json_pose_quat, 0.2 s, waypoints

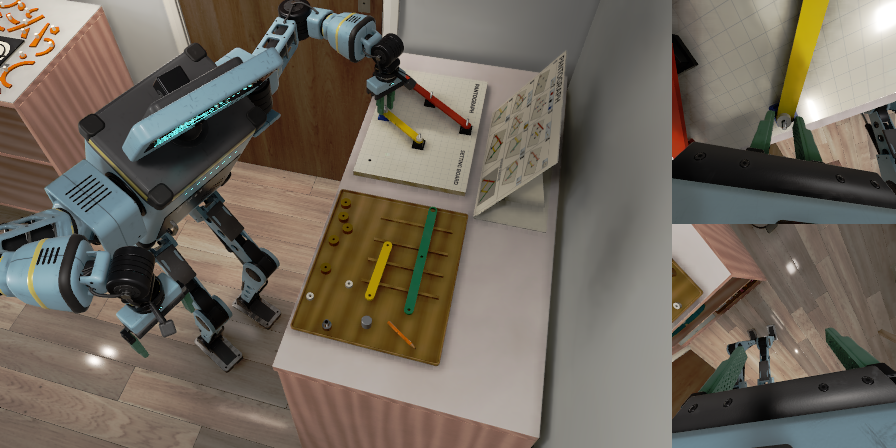R 394 -338 236, 0 0 -100, 0 -100 0, 110. L 263 597 57, 0 0 -100, -25 -97 0, 27. Base. Camera 994 -493 1239, -39 45 -80, 78 62 -4
{"right": {"position": [0.394, -0.338, 0.236], "rotation": [0.000, -1.000, 0.000, 0.000], "gripper": 0.110}, "left": {"position": [0.263, 0.597, 0.057], "rotation": [0.001, -0.992, 0.126, 0.000], "gripper": 0.027}, "base": [0.000, 0.000, 0.000]}

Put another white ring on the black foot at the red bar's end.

{"left": {"position": [0.264, 0.595, 0.078], "rotation": [0.001, -0.992, 0.125, 0.002]}}
